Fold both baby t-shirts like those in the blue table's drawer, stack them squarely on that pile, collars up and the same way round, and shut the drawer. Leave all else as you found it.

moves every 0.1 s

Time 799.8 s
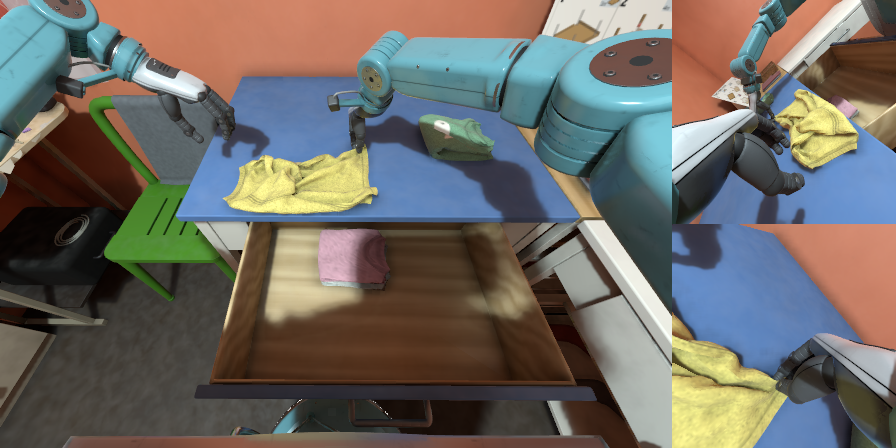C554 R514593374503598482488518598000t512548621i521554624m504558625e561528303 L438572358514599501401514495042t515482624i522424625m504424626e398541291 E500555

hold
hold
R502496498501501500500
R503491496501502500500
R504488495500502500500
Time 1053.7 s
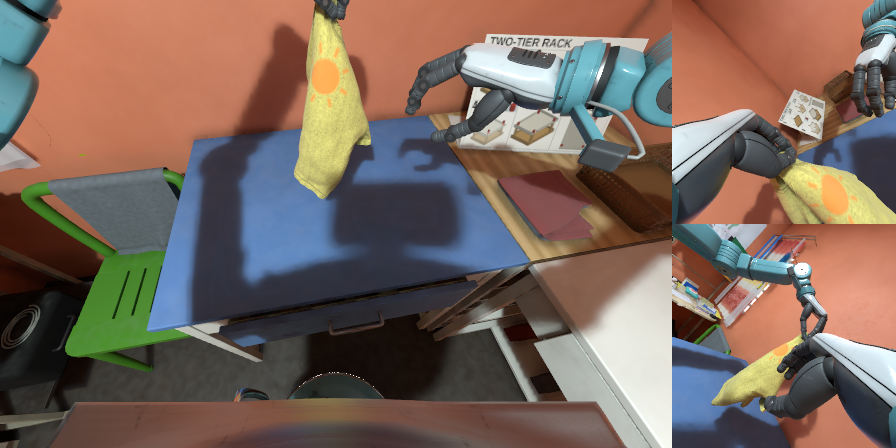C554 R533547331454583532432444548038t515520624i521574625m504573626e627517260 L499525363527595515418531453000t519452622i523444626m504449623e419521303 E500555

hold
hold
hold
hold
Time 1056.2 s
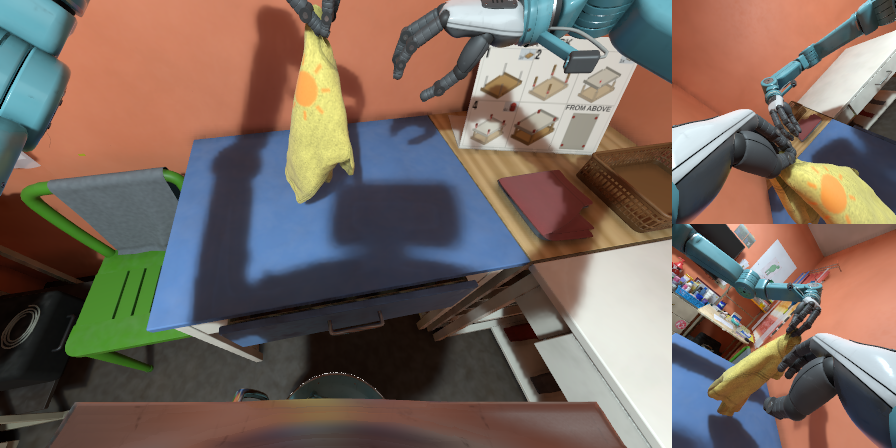C554 R531543352447584509417446515042t515518624i522575625m504575626e612530285 L494527353524597500403524503000t518452621i523445626m504449623e426522305 E500555

R498496525500487499500e462507530 L495502490500517503500
R498497523500488499500e459503529 L495501490500516503500
R498499514500493499500e472500519 L497501494499510502500
hold
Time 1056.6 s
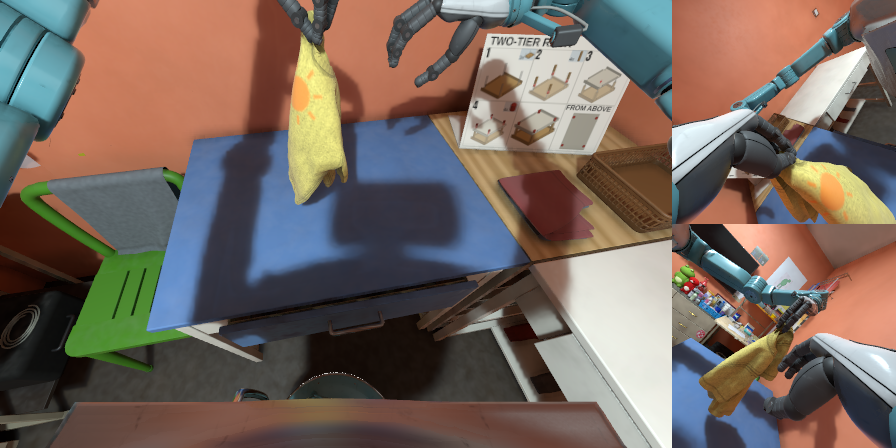C554 R530543359447585502415447503042t515518624i522575625m504575626e597531296 L492528349521598495404521520000t518452622i523445626m504449623e432519305 E500555

L501500498500501500500
R501500500
hold
hold
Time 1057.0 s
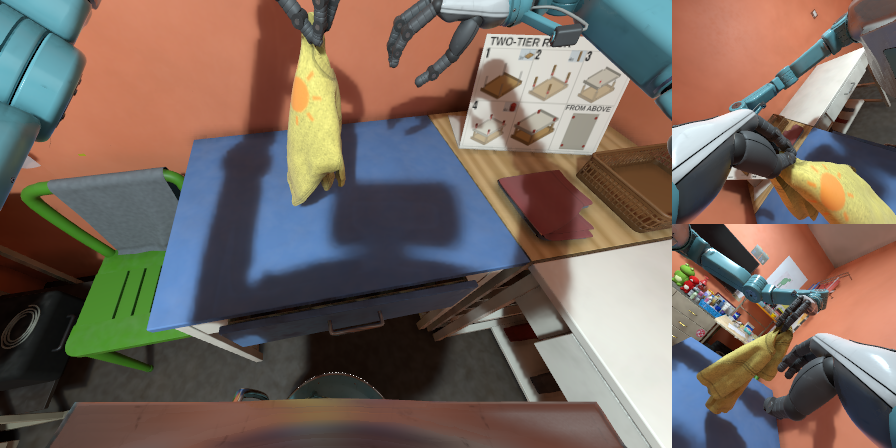C554 R530543360447585502415447503042t515518624i522575625m504575626e597531296 L492528349521598496405521521000t518452622i523445626m504449623e432519305 E500555

hold
Li496523488
hold
hold
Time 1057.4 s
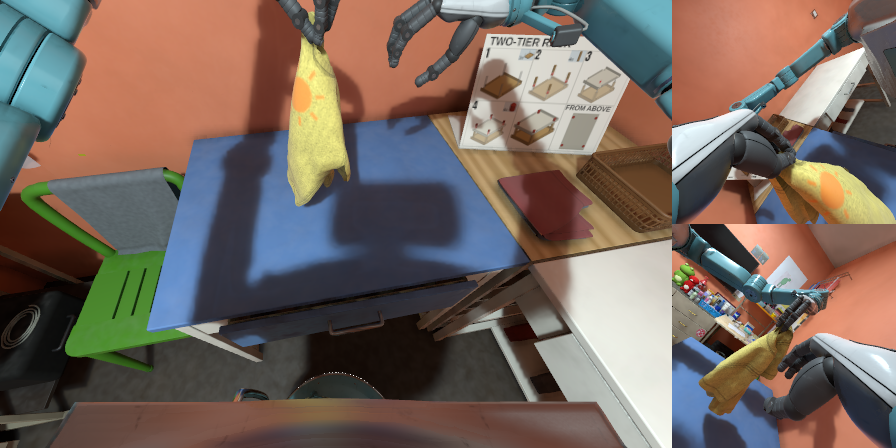C554 R530543360447585502415447503042t515518624i522575625m504575626e597531296 L492528349521598496405521521000t518452621i522444626m504449623e432519305 E500555

hold
hold
hold
hold
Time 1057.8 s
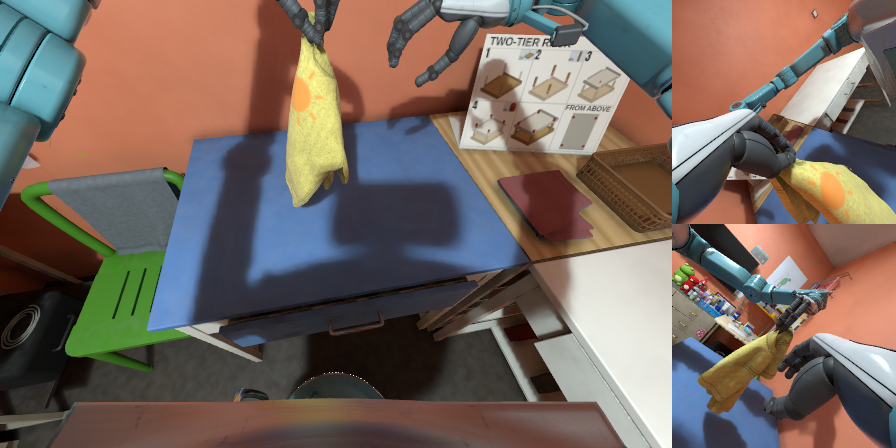C554 R530543360447585502415447503042t515518624i522575625m504575626e597531296 L492528349521598496404521521000t518452621i522444626m504449623e432519305 E500555

hold
hold
hold
hold
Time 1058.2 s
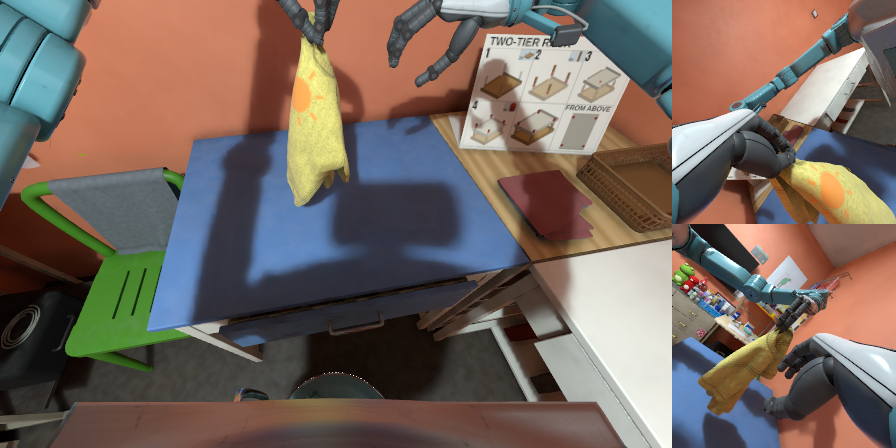C554 R530543360447585502415447503042t515518624i522575625m504575626e597531296 L492528349521598496404521521000t518452621i522444626m504449623e432519305 E500555

Li497524488
hold
hold
hold
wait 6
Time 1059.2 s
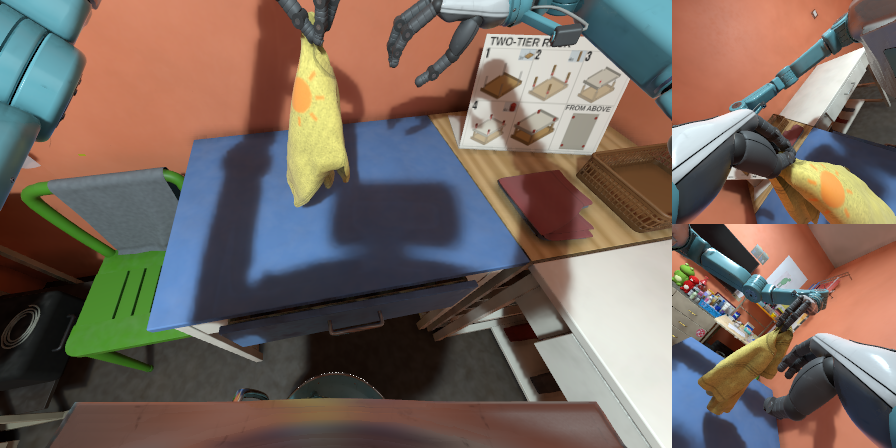C554 R530543360447585502415447503042t515518624i522575625m504575626e597531296 L492528349521598496405521521000t519451621i522444626m504449623e432519305 E500555

hold
hold
hold
hold
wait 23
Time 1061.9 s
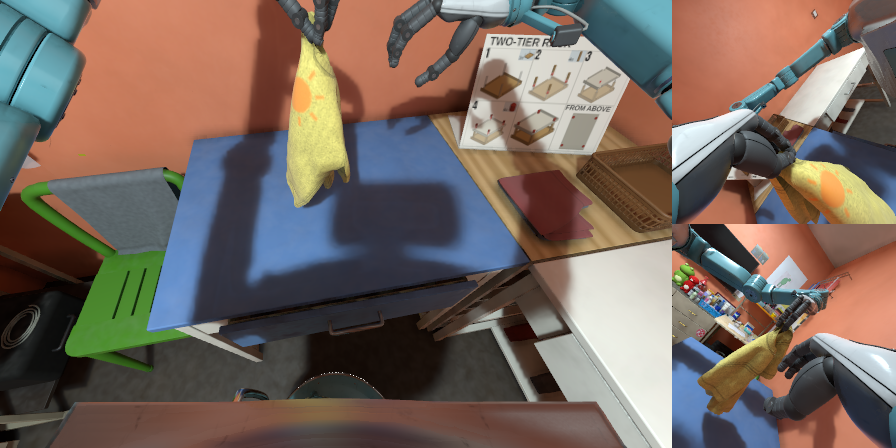C554 R530543360447585502415447503042t515518624i522575625m504575626e597531296 L492528349521598496404521521000t518451621i523444626m504449623e432519305 E500555

hold
hold
hold
hold
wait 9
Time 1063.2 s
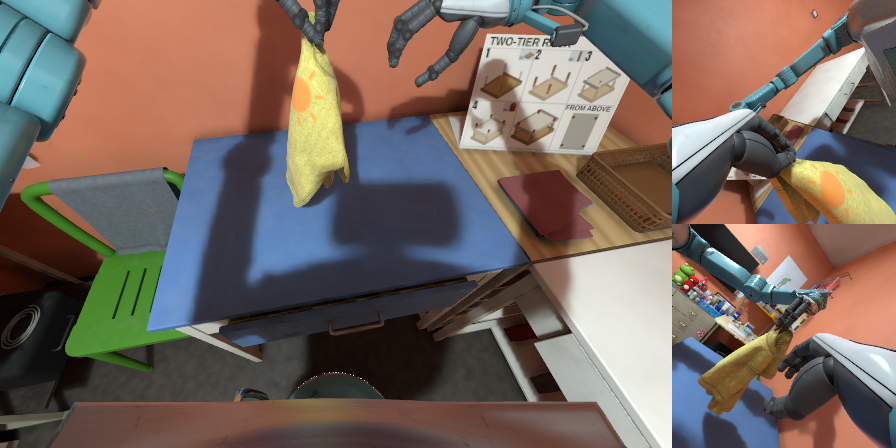C554 R530543360447585502415447503042t515518624i522575625m504575626e597531296 L492528349521598496404521521000t519451621i523444626m504449623e432519305 E500555

hold
hold
hold
hold
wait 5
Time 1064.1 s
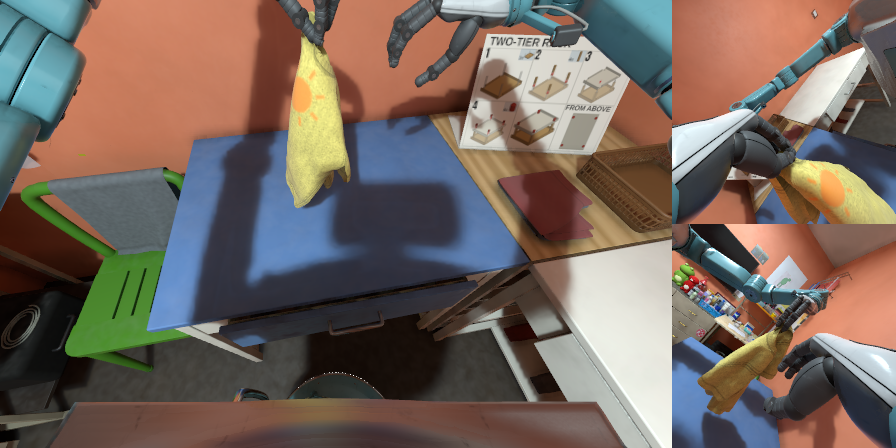C554 R530543360447585502415447503042t515518624i522575625m504575626e597531296 L492528349521598496404521521000t519451621i523444626m504449623e432519305 E500555

hold
hold
hold
hold
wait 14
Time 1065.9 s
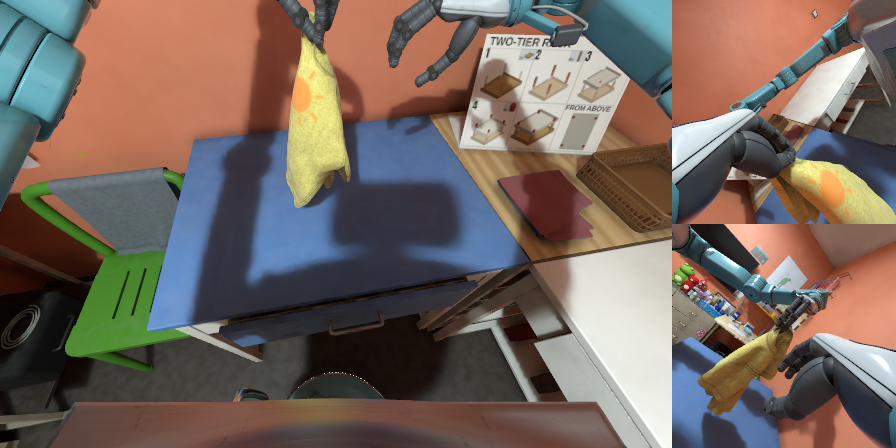C554 R530543360447585502415447503042t515518624i522575625m504575626e597531296 L492527349521598496404521521000t518451621i523444626m504449623e432519305 E500555

hold
hold
hold
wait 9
R499501498502499499500 L497500502500493500500
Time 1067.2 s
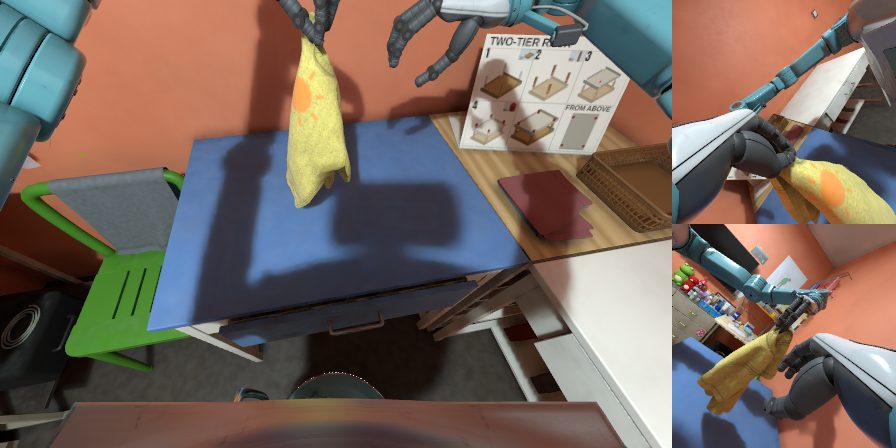C554 R530543360447585502415447503042t515518624i522575625m504575626e597531296 L492528349521598496404521520000t518451621i523444626m504449623e432519305 E500555

R498503496504499498500 L494500505500486500500
R498503494504499498500e506506497 L492500506500482500500
R498503494504500498500e506507497 L493500505500482499500e473505496
R498504495505500498500 L494500505500483499500
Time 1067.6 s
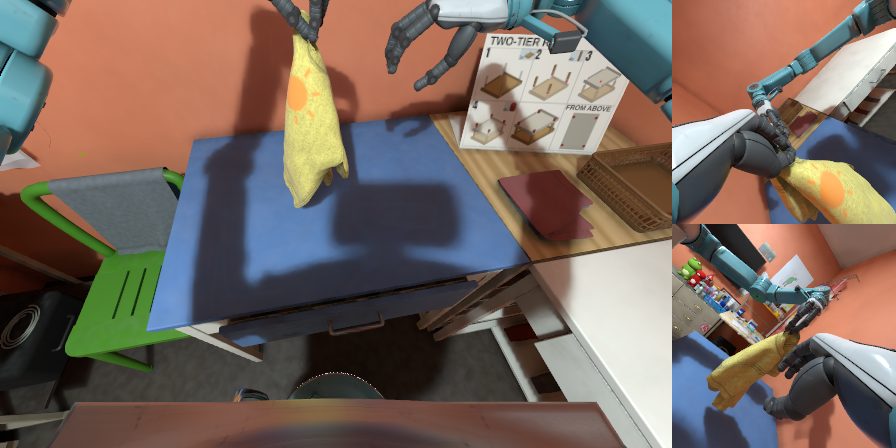C554 R529544358450586507414450499042t515518624i522575625m504575626e599533295 L489528352521598501402521496000t518451621i523443626m504449623e422522304 E500555

R498503495505499498500 L494499505500483499500
R498503495505499498500 L493500506500483499500
R498503495505499497500 L493500506501482499500
R498504495505500497500 L493500506501482499500
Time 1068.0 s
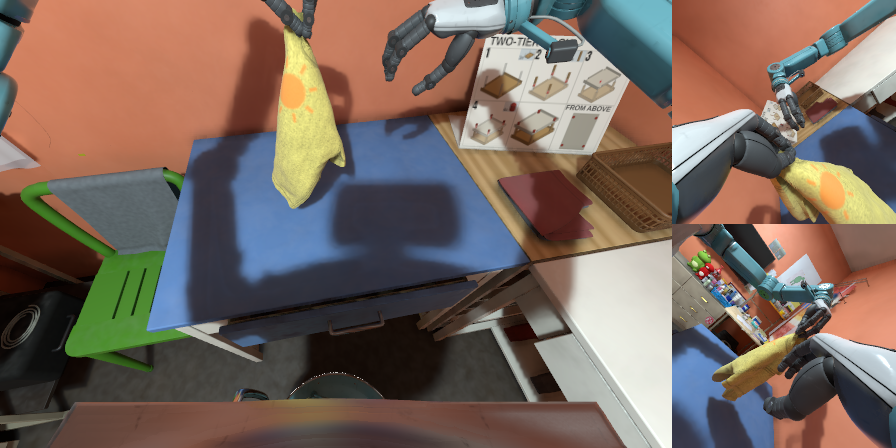C554 R529545356453587513412453495042t515518624i522575625m504575626e602534293 L487528354521597507407522472000t518451621i523444626m504449623e414523302 E500555

R498504494505500498500 L494500505500483500500
R498504494504499498500 L494500505500483500500
R499503495505499498500 L494500505500483499500
R498503495505499498500 L493499506501483499500
